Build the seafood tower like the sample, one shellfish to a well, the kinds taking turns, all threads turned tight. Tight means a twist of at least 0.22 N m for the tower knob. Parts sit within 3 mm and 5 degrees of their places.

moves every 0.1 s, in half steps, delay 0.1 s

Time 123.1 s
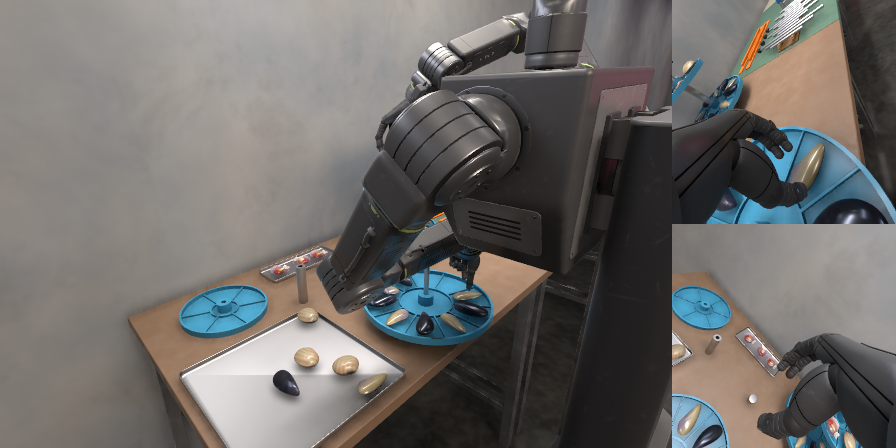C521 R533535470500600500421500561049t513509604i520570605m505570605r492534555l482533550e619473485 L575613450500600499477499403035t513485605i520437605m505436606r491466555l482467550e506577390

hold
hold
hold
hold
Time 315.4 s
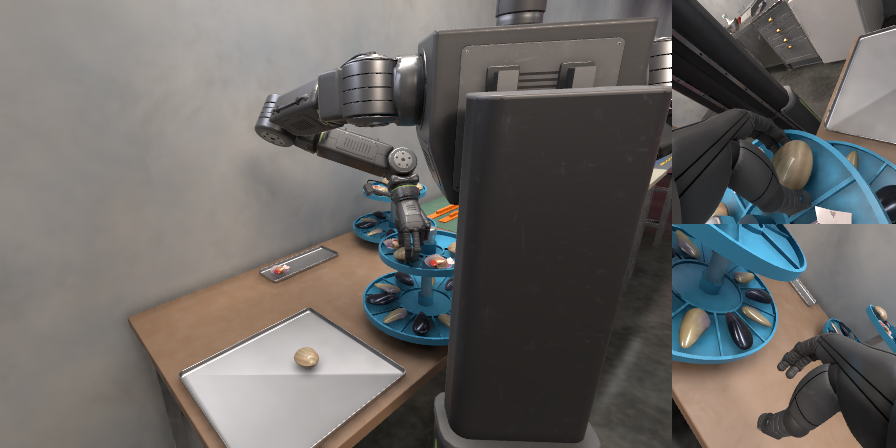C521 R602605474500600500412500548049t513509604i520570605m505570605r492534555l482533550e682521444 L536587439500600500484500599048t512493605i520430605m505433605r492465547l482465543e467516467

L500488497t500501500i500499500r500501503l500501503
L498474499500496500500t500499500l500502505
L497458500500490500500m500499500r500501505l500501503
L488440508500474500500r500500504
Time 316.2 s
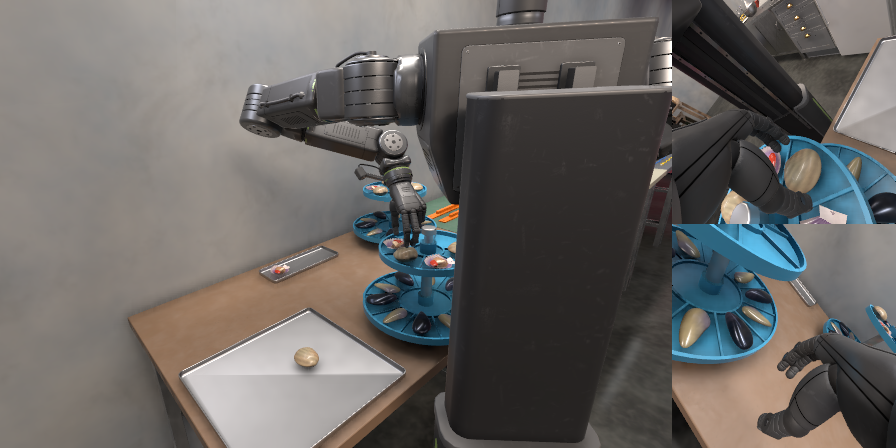C521 R602605474500600500412500548049t513509604i520570605m505570605r492534555l482533550e682521444 L533577442500600500466500594059t512497605i520425605m505425606r492466554l482467547e458509460

L407524579498410499500l500500501
L400542584500406500500l500500501
L398550587500404500500l500500501
L398554587502404501500
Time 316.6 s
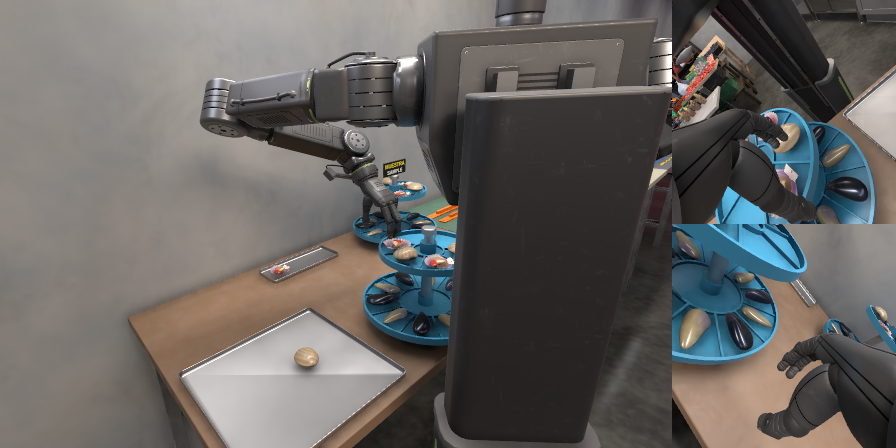C521 R601605474500600500412500548049t513509604i520570605m505570605r492534555l482533550e682521444 L520578453501600499428501569069t512502605i520420605m505420605r492466555l482467549e445506439

L398556587502404501500
L396556586502404501500
L396556586500402500500l501500501
L396556586500402500500
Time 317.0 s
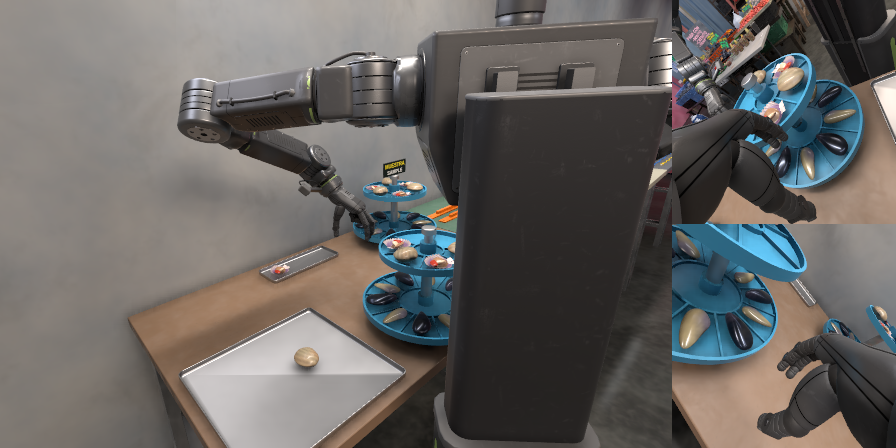C521 R601605474500600500412500548049t513509604i520570605m505570605r492534555l482533550e682521444 L504587467501600500403501525069t512502605i520420605m505420605r492466555l482467549e441507426

L398556587502402501500
L399556588502402501500
L399556588502402501500
L399556588502402501500
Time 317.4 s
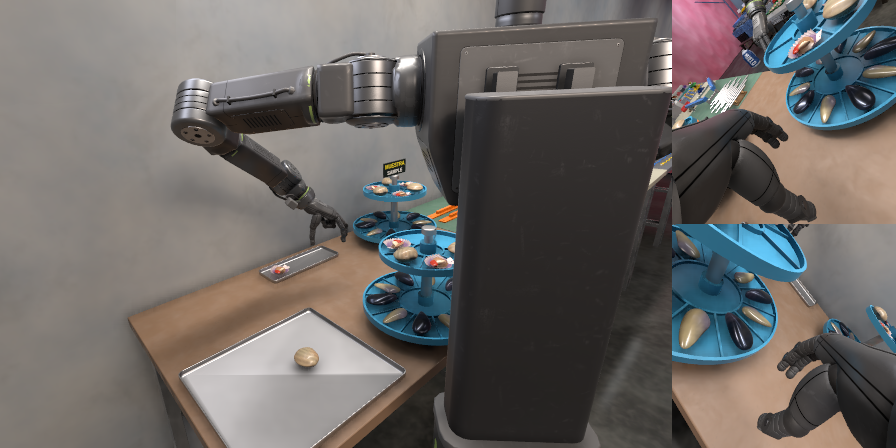C521 R601605474500600500412500548049t513509604i520570605m505570605r492534555l482533550e682521444 L488595480502600500404502473069t512502605i520420605m505420605r492466555l482467550e440507423

L399556588502402501500e509512536
L401556587502402501500e513516544
L401556587502402501500e518522554
L401558587500402503500e523528563
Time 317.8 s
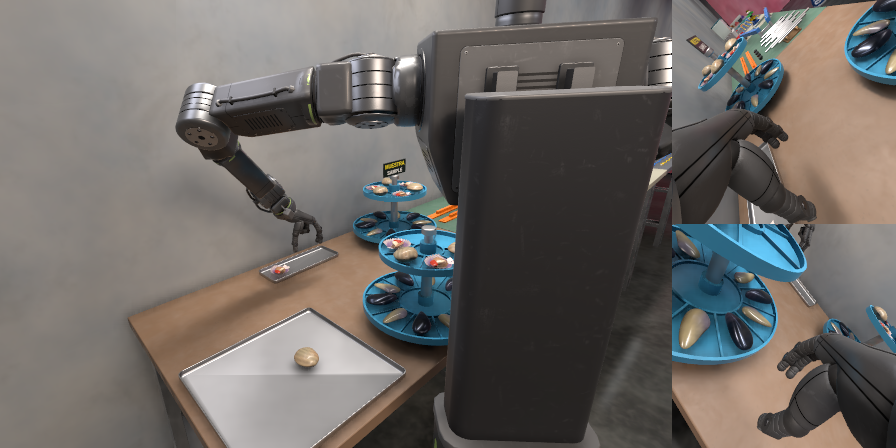C521 R601605474500600500412500548049t513509604i520570605m505570605r492534555l482533550e682521444 L472604494502600500430502428069t512502605i520420605m505420605r492466555l482467550e441509427

L404560586500404503500
L410562582503408503500
L421560575503416503500
L439558559503430503500
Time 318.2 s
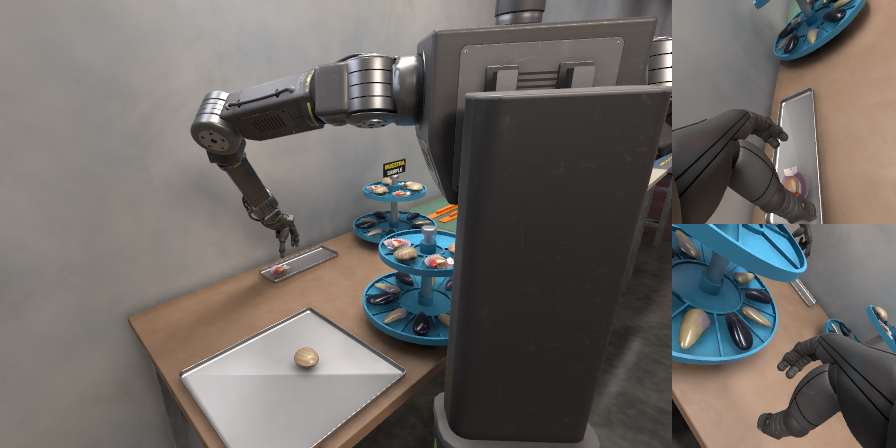C521 R601605474500600500412500548049t513509604i520570605m505570605r492534555l482533550e682521444 L457613507502600500475500403069t512502605i520420605m505420605r492466555l482467550e445513437

L457552543503448503500
L478536526503468503500
L493522512
hold
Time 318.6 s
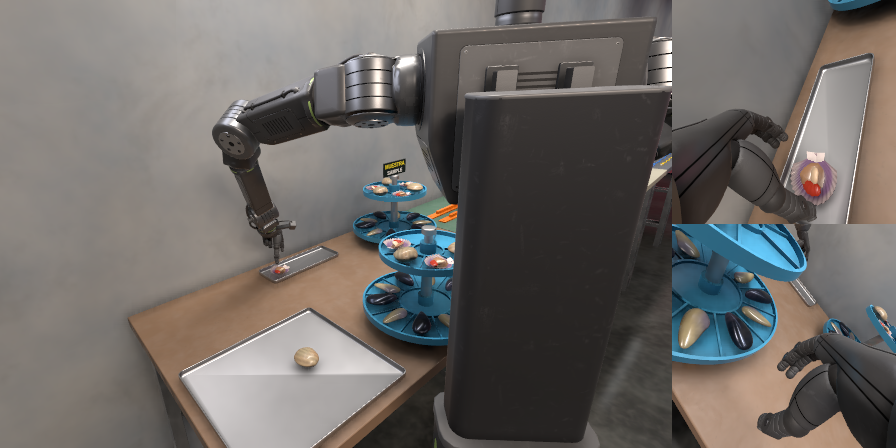C521 R601605474500600500412500548049t513509604i520570605m505570605r492534555l482533550e682521444 L448621515501600501508501400069t512502605i520420605m505420605r492466555l482467550e451518447

hold
hold
hold
hold
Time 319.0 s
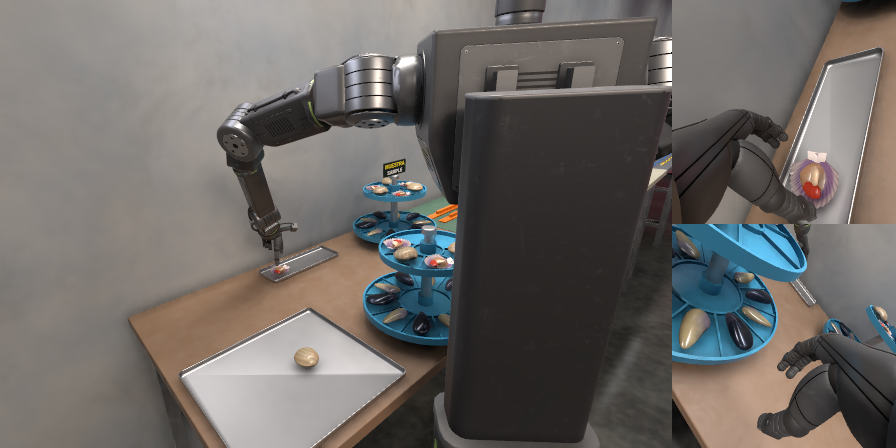C521 R601605474500600500412500548049t513509604i520570605m505570605r492534555l482533550e682521444 L448623516500600502510502401069t512502605i520420605m505420605r492466555l482467550e452519449

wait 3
L503496497
hold
hold
L501498498
hold
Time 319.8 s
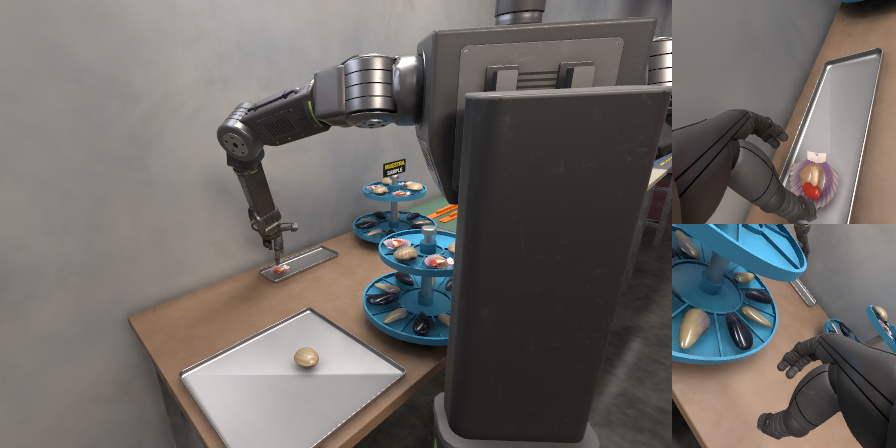C521 R601605474500600500412500548049t513509604i520570605m505570605r492534555l482533550e682521444 L448623516500600502510502401069t512502605i520420605m505420605r492466555l482467550e452518449

hold
L503516500
L503532500
L504546498
L504548498
L503542497
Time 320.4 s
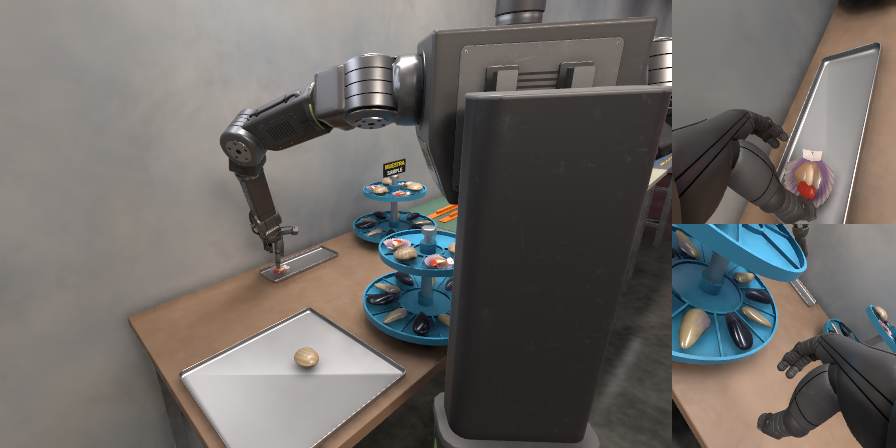C521 R601605474500600500412500548049t513509604i520570605m505570605r492534555l482533550e682521444 L448627516500600502510502400069t512502605i520420605m505420605r492466555l482467550e453523449

L501532496
L500520497
L500510497t500498500i500503500m500502500
Lt500492500i500508500m500508500
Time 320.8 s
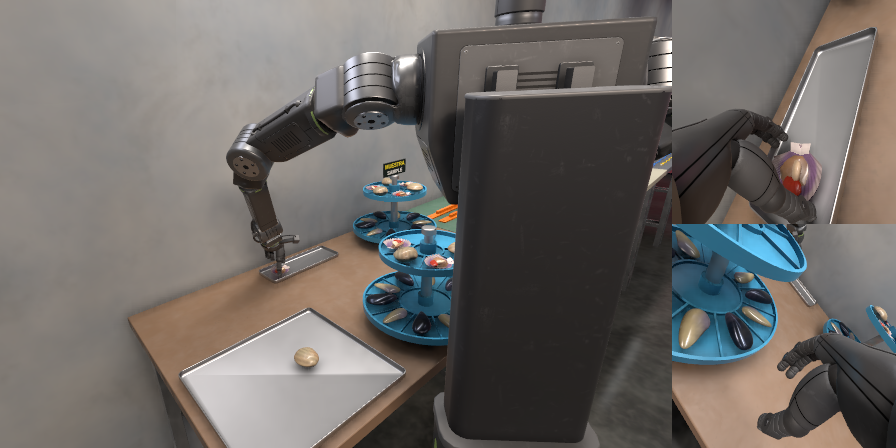C521 R601605474500600500412500548049t513509604i520570605m505570605r492534555l482533550e682521444 L448633516500600502510502401069t512502605i520420605m505420605r492466555l482467550e456530448

Lt500489500i500512500m500512500
Lt500495500i499500500m500504500
L501498498i499501500r500500499l500500499
Lr500500498l500500498
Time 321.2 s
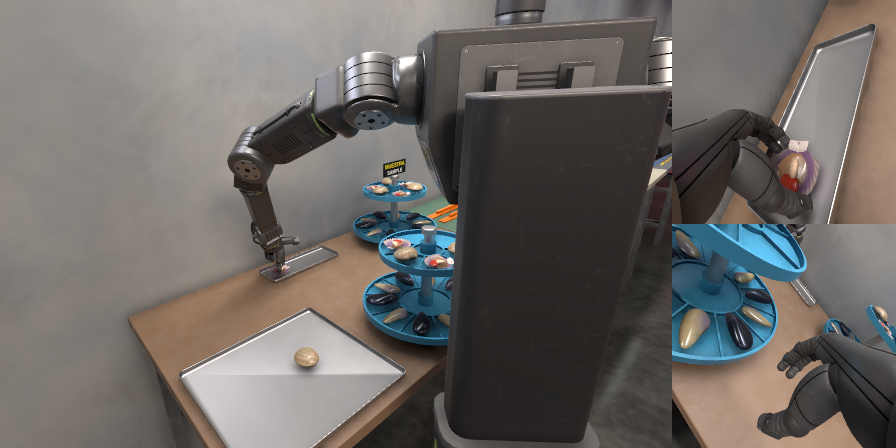C521 R601605474500600500412500548049t513509604i520570605m505570605r492534555l482533550e682521444 L448633516500600502510502401055t512495605i520427605m505428606r492466555l482467550e456531447

L501496498t500497500i500504500m500501500
L503482497500504500500r500500498l500500498
L505466497500510500500
L514450493500528500500t500497500i500503500r500499498
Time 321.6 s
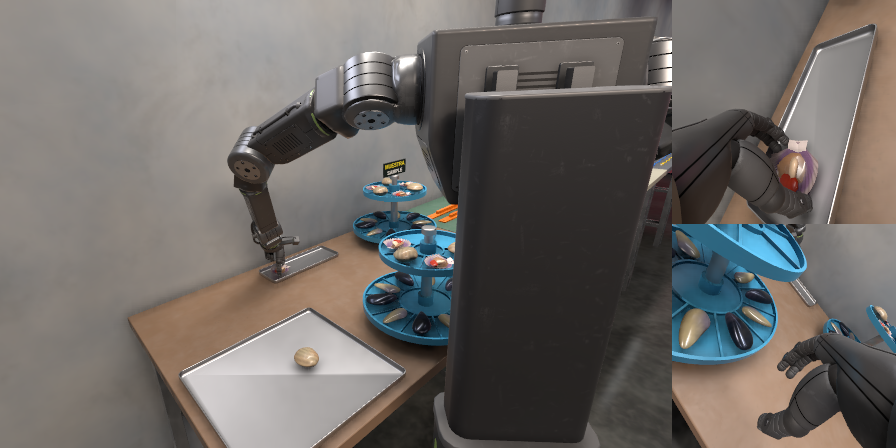C521 R601605474500600500412500548049t513509604i520570605m505570605r492534555l482533550e682521444 L448633516500600502510502400056t512495605i520427605m505427606r492466553l482467548e456530447

L522438489500548500500m500501499
L531426481500570500500t500496500i500503500e459494427
L539414478500588500500m500501500
L550410474502598501500
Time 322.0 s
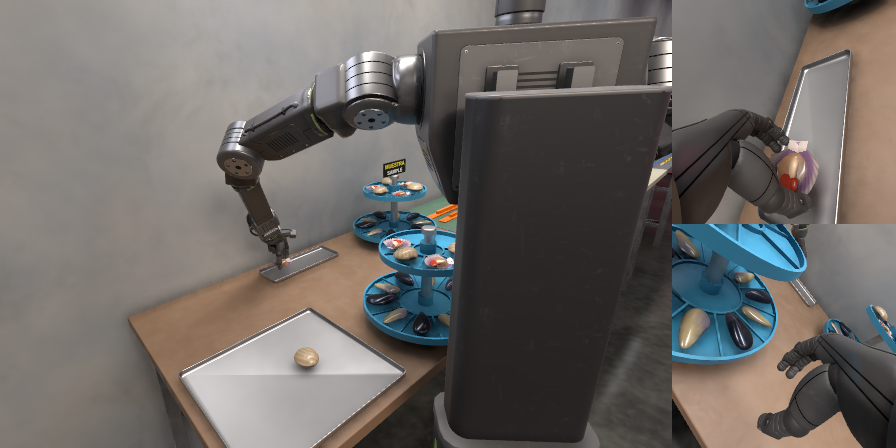C521 R601605474500600500412500548049t513509604i520570605m505570605r492534555l482533550e682521444 L451625515501600501490501401055t512495605i520427605m505427605r492465552l482467547e451527441

L562414471503602500500
L572422466501604498500
L576430464501604498500
L581436461500604497500
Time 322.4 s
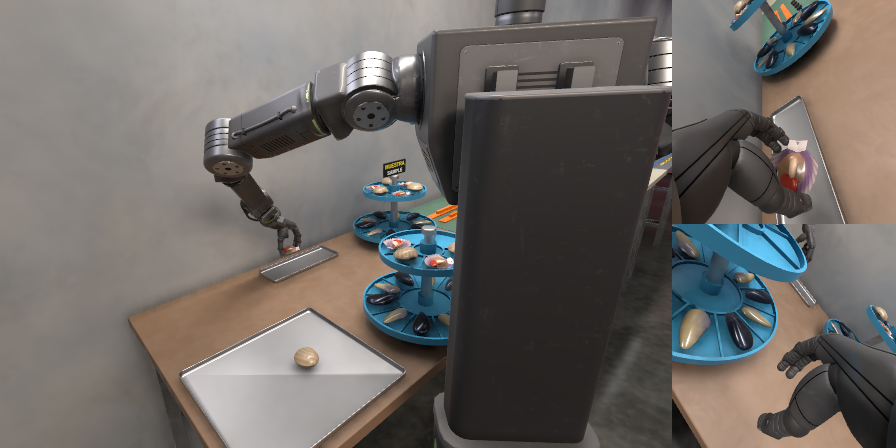C521 R601605474500600500412500548049t513509604i520570605m505570605r492534555l482533550e682521444 L459613511500600501441501419055t512494605i520427605m505427605r492465552l482467547e446524434

L583440459500604497500
L587444457500604497500e507490523
L587448457498604499500
L589452457500604500500
